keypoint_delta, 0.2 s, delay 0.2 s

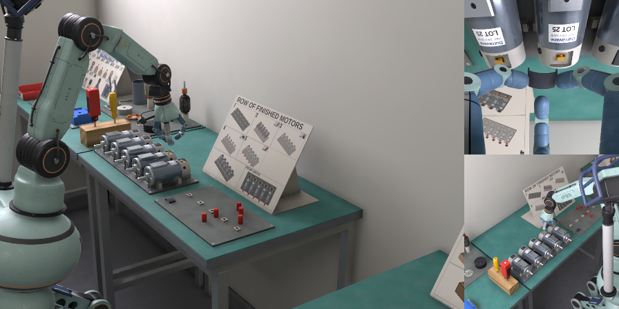R -204 799 2180, 18 98 8, -1 -8 100, 29, tips 0 -25 133, 21 13 133, -16 9 130. Base. Camera 1722, 0 36 93, 100 0 0

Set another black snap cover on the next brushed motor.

R494514525500498520496500491t500504498i497493498m499500500 B500500500
